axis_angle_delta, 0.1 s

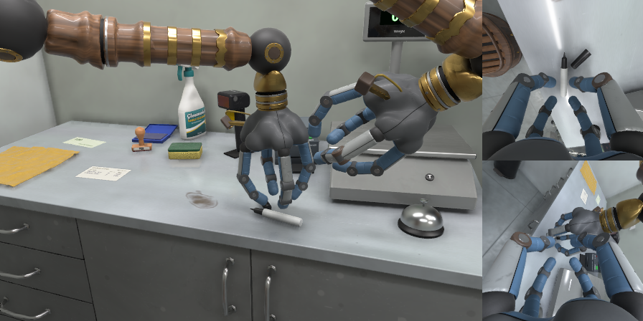R 730 -165 195, 12 80 -58, 98 -1 18, 49, tips 0 -34 179, 35 0 179, 0 34 179, -35 0 179. L 769 -53 64, 1 -6 -100, 77 64 -3, 43, tips 0 31 179, 31 0 179, 0 -31 179, -32 0 179. Camera 81 -337 430, 82 44 -36, 46 -89 -3

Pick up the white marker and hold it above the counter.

right position: 0.0 -0.1 0.0; rotation: -0.85 0.51 -0.10 0.4; gripper: 4.9; thumb: 0.0 0.0 0.0; index: 0.0 0.0 0.0; middle: 0.0 0.0 0.0; ring: 0.0 0.0 0.0
left position: 0.1 -0.2 -1.4; rotation: 0.99 0.16 0.02 3.3; gripper: 4.3; thumb: 0.0 0.0 0.0; index: 0.0 0.0 0.1; middle: 0.0 0.0 0.0; ring: 0.0 0.0 0.0
